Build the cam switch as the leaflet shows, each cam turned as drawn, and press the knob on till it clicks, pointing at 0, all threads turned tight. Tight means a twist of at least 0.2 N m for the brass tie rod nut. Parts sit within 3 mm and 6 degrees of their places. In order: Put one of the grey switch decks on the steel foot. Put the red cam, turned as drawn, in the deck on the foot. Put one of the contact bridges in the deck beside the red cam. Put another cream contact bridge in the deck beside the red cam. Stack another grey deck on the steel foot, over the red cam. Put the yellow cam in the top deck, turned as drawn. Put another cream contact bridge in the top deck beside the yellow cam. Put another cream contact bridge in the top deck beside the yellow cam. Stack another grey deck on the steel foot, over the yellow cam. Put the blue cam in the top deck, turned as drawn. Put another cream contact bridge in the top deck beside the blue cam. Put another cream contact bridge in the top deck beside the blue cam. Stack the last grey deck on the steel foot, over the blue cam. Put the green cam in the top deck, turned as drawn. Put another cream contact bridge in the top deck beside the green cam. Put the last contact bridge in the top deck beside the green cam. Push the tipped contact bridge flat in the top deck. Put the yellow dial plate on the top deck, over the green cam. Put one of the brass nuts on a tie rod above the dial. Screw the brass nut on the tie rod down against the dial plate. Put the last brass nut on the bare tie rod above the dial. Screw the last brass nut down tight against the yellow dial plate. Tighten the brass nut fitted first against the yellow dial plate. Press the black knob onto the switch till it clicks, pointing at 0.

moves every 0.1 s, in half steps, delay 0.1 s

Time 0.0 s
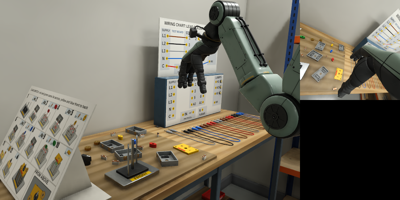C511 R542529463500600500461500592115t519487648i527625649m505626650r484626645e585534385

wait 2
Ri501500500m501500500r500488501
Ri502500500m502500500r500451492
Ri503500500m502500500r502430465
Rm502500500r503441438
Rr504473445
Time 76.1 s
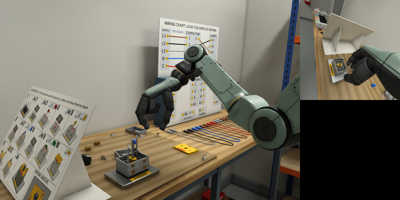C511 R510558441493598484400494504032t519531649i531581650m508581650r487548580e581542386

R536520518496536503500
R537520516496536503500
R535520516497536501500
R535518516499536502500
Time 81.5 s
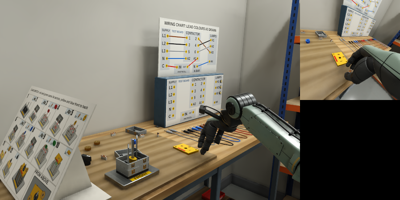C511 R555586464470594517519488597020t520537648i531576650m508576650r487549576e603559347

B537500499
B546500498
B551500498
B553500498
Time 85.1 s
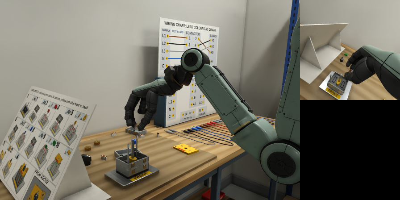C511 R493555433472594482422488561020t520537648i531576650m508576650r487549576e586560382

R470518458499480502500
R483526476497490501500
R494518490497496501500
hold
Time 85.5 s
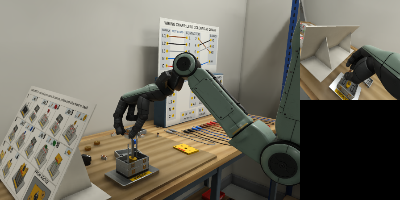C511 R488560425474594478415489551020t520537648i531576650m508576650r487549576e585560382

hold
hold
R500506504499500502500
R503514508498500504500
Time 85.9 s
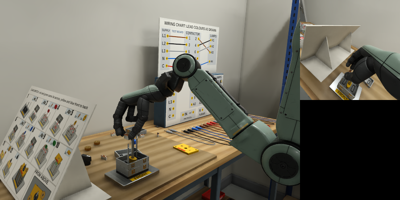C511 R488560425474594477415488551020t520537648i531576650m508576650r487549576e585560382

R504528506496500503500
R503540504
R501552498
R501554498
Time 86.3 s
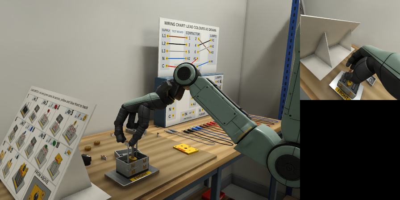C511 R488567426473593476415488551020t520537648i531576650m508576650r487549576e588560380

R501548498
R498536499
R498526499
R498516499
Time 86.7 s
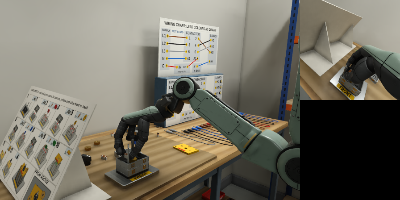C511 R488576426473593476415488551020t520537648i531576650m508576650r487549576e592560376

hold
R500502500
hold
R500500500
hold
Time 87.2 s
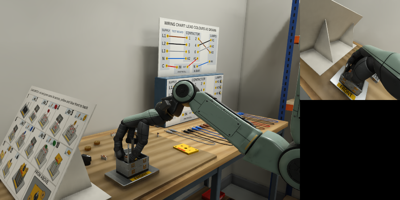C511 R488578426472593476415488551020t520537648i531576650m508576650r487549576e593560376

R501498498500498500500
hold
R500498500
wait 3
Rt500501500m500499500
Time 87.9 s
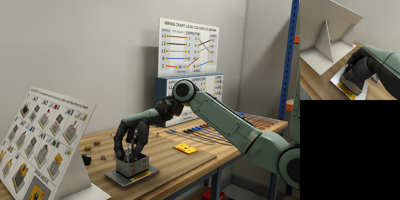C511 R488578425473593475414488550020t520537648i531576650m508576650r487549576e592560376

Rt500499500m500499500
Ri500501500m500501500
Rt500499500
Rt500499500i500502500m500502500
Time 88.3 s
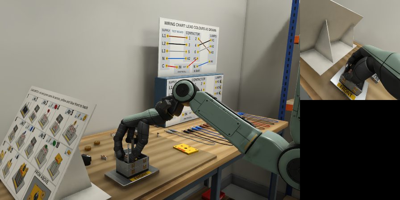C511 R488578425473593475414488550022t520536648i531576650m508577650r487549576e592560376

hold
hold
hold
R502482501
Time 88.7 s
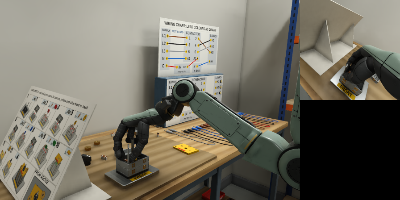C511 R488578425473593475414488550024t520536648i531578650m508578650r487549576e592560376

R502462501
R502438501t500499500r500500501
R500424504r500499502
R493430526500510500500t500499500i500501500r500499503
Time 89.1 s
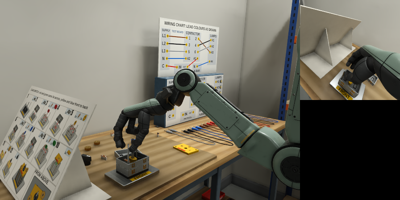C511 R488567426472593476415488550024t519535648i531578650m508578650r487549577e590560378

R487448547500522500500t500498500i500502500m500501500
R483472563500530500500t500496500i500503500m500503500
R481496573500534500500
R480512578501536498500
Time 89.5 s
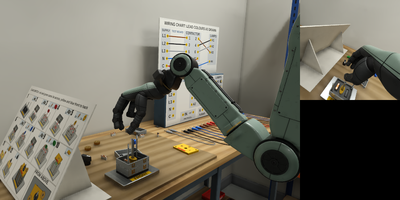C511 R484558439468593482427488567030t519532648i531581650m508581650r487548579e581559386

R480520578501538498500
R480524579503538499500
R479526581503538499500
R479528581502540501500
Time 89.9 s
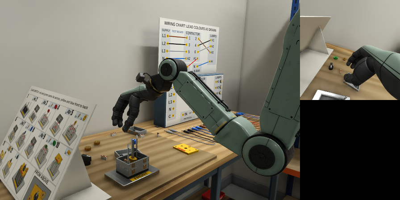C511 R480562455465593490445489583032t519531648i531581650m508581650r487548579e577558389

R477530580502540501500
R477532580503538499500
R479530581503538499500
R479530581501540498500
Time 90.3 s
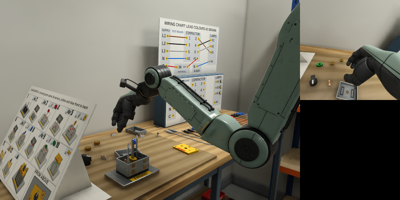C511 R475569473464593500471489595032t519531648i531581650m508581650r487548579e570556395

R477530580501540498500
R477530580503538499500
R477530580503538499500
R477528580501540498500
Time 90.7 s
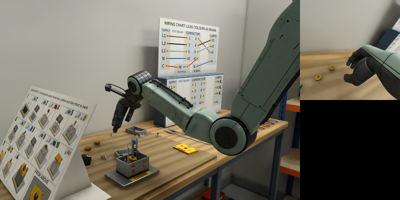C511 R470576493467594511503489599032t519531648i531581650m508581650r487548579e557550405

R477528580501538498500
R481526573503534499500
R483524563503530499500
R484522557500528500500
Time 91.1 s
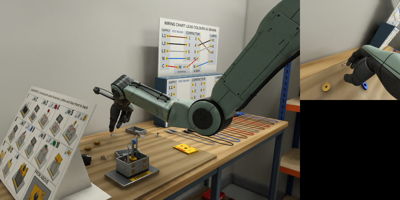C511 R466581508471594519526489596032t519531648i531581650m508581650r487548579e547542413

R486520549500524500500
R488518541501520498500
R487518538501518498500
R490514533500516500500
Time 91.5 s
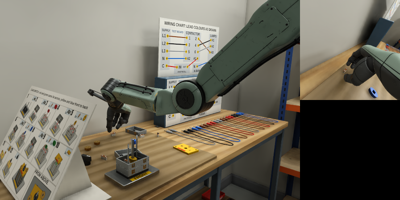C511 R463585519475594523542489590032t519531648i531581650m508581650r487548579e536531421

R492512529500514500500
R496510521500510500500
hold
R500502500500502500500
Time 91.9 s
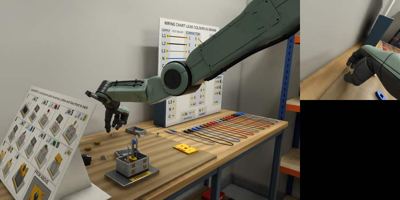C511 R461587525477594525550489586032t519531648i531581650m508581650r487548579e528518429

hold
hold
R500500500
R502504501
R504514502
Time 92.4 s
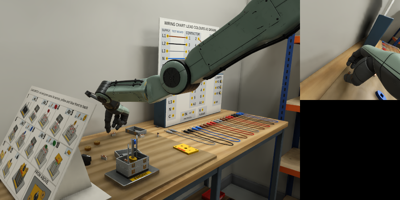C511 R461587525477594526551489585032t519531648i531581650m508581650r487548579e527517429

R504520502
R502518501
R500512500
hold
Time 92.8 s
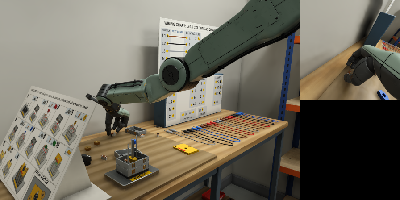C511 R462591525477594526551489585032t519531648i531581650m508581650r487548579e526515430

hold
R500500500t500502500i500499500m500498500
Rt500505500i500495500m500495500
R500500500m500495500
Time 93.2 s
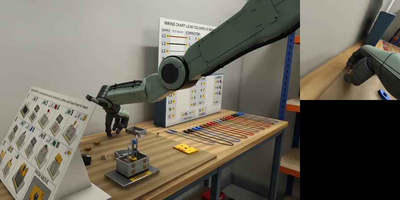C511 R462592525477594526551489585030t519532648i531580650m508580650r487548579e526515430

Rt500504500i500495500m500495500
Rt500501500i500499500m500499500
Rt500501500m500499499r500500499
Ri500499500m500498499r500501498
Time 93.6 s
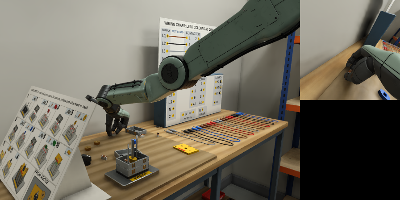C511 R462592525477594526551489585022t519535649i531576650m508576650r487548579e526515430

Ri500499500
Rm500499500r500500498
R500490500t500502500m500499500
R500480500
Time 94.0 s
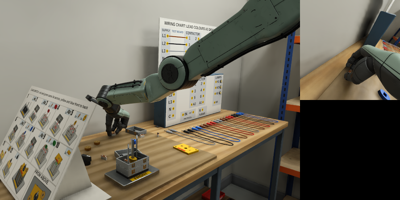C511 R462591525477594526551489585021t519535649i531575650m508575650r487549577e526515430

R500476500
R500476500i500499500m500498500
R500484500
Rt500502499
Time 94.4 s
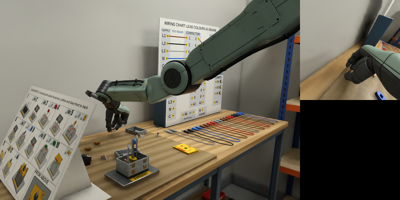C511 R462586525477594526551489585020t520536649i531574650m508575650r487548577e528518429

Rm500498499
hold
R501498498t500502500
R505492491500496500500
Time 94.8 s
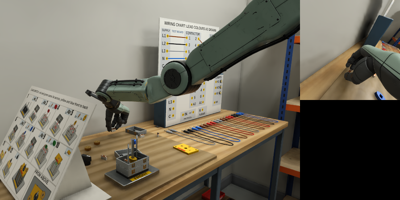C511 R462586525477594526551489585020t520536648i531574650m508575650r487548577e528518429

R507488481500490500500
R511486474500486500500
R516484465500482500500
R517484462500480500500
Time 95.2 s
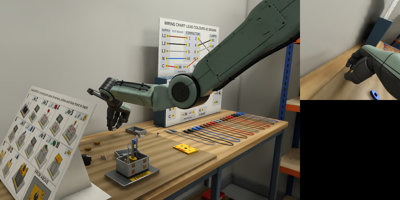C511 R464583519475594523542489590020t520536649i531574650m508575650r487548577e536530422

R516484459500478500500
R519480454500474500500
R523480447500472500500
R525478439500468500500
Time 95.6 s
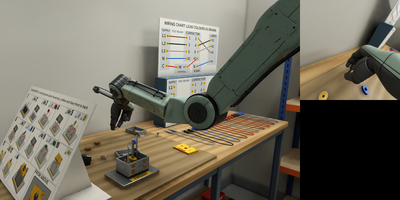C511 R467579510472594519527489596020t520536649i531574650m508575650r487548577e544539416

R527474433500464500500
R529474430499462502500
R528476429499462502500
R527476430498464499500
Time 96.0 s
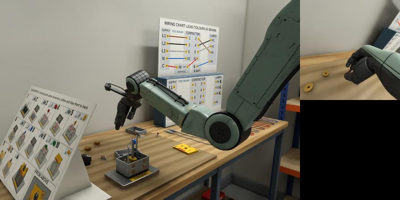C511 R473574495467594511500488599020t520536649i531574650m508575650r487548577e557549406

R527474430498462499500
R527474430497462501500
R528476431498462499500
R528476431500462500500
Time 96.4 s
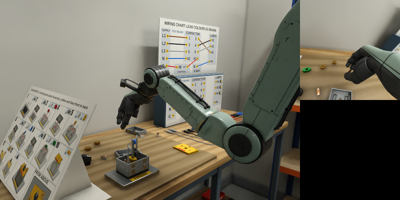C511 R480567477466594501469488594020t520536649i531574650m508575650r487548577e570556397

R527476430497462501500
R525474430497462501500
R524474431498462499500
R524476431498462499500
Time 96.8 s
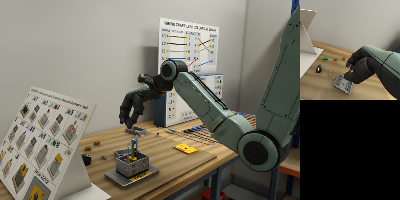C511 R486561461467594491444488582020t520536649i531574650m508575650r487548577e577558391

R526478432498462499500
R527482430496462498500
R525484430496462498500
R524490436498464499500
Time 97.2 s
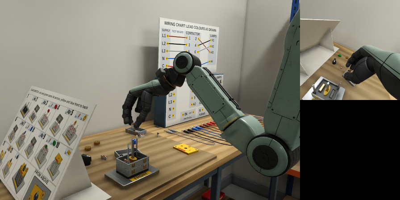C511 R492557445471594483423488563020t520536649i531574650m508575650r487548577e581559388

R521498441497468501500
R517512455496476500500
R510524471496484498500
R504520488498492499500
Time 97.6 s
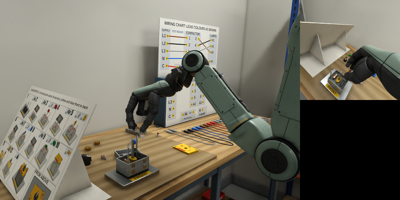C511 R496559435475594477413489548020t520536649i531574650m508575650r487548577e585559384

hold
R500502500
R500500500
hold
R497510501
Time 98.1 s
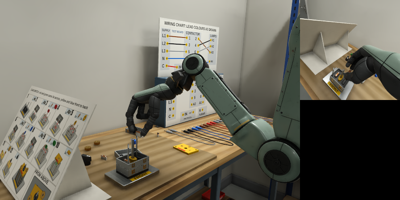C511 R496560434475594476412489547020t520536649i531574650m508575650r487548577e585559384

R495526502499500502500
R496544500
R500558500
R500558500500500500500
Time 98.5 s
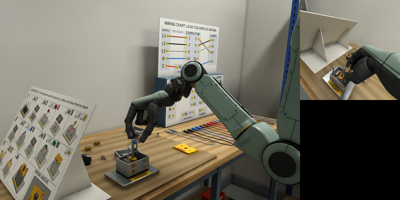C511 R495569434475594476412489547020t520536649i531574650m508575650r487548577e588560380

R503550499
R503536499
R504524497
R504512497
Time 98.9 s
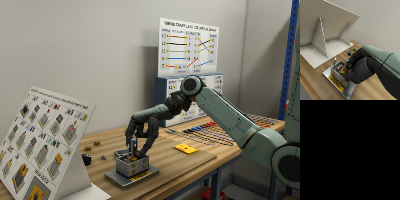C511 R496577434475594475412489547020t520536649i531574650m508575650r487548577e591560378

hold
hold
R500500500501500498500
R500500500502500496500
